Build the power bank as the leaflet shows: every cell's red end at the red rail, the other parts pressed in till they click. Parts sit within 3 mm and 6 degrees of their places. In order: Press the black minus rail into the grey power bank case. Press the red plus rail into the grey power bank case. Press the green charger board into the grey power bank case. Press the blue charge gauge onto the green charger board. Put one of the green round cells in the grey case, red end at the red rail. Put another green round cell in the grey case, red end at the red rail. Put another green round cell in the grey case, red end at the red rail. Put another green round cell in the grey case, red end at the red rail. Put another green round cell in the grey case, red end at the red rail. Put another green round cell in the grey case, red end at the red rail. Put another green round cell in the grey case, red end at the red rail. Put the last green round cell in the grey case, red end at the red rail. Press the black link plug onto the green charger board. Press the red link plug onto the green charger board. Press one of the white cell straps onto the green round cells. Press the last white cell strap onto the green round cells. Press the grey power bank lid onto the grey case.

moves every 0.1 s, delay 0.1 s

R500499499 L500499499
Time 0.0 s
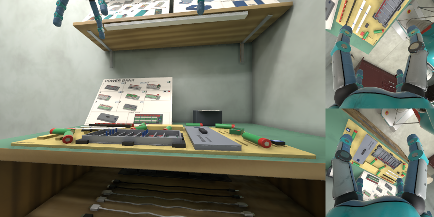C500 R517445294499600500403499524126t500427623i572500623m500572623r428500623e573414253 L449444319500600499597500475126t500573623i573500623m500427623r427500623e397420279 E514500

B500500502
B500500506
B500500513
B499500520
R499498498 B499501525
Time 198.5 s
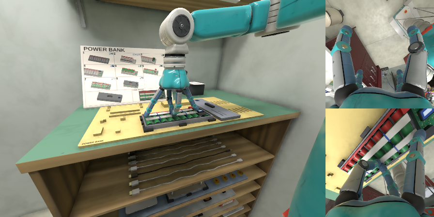C521 R509534332500600501530501405000t500494623i582500619m500506623r417500619e579469344 L395438238501600500576500566126t500573623i573500623m500427623r427500623e396419175 E459521

R501497499t500493500i514500490m500508500r491500494
R501496498t500492501m500509501r491500493
R502496494i509500493m500507501r492500494
R504498491i506500495
R503501493m500501500
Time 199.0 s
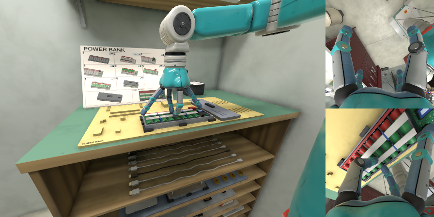C521 R509533331500600501530501405014t500486623i593500612m500513623r407500611e580468343 L395438238501600500576500566126t500573623i573500623m500427623r427500623e396419175 E459521

R501504497
R500507499
R501510499
R501511498499500500500
R501512498
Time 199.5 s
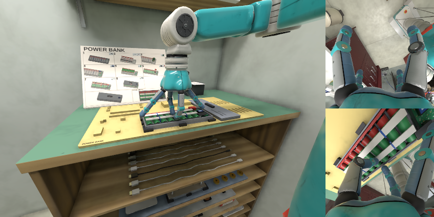C521 R510535330499600503529503404013t500488621i596500609m500514623r404500609e580469343 L395438237501600500576500566126t500573623i573500623m500427623r427500623e396419175 E459521

R501512497t500496503
R502509496t500494504
R502501495t500493505
R502492496t500493506
R501492498t500494505
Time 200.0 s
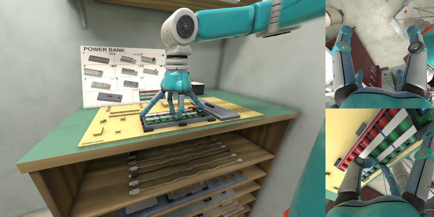C521 R510535330499600503529503404014t500487621i596500609m500514623r404500609e580469343 L395438238501600500576500566126t500573623i573500623m500427623r427500623e396419175 E459521

Rt500499501
Rt500502498
Rt500503497
Rt500502498
hold
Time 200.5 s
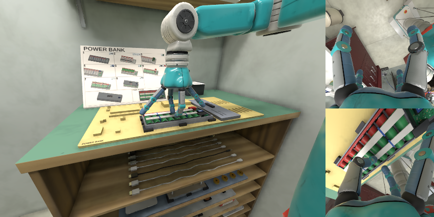C521 R510533329500600501530501404017t500484624i596500609m500514623r404500609e580468343 L395438238501600500576500566126t500573623i573500623m500427623r427500623e396419175 E459521

Rt500501500
hold
hold
hold
hold
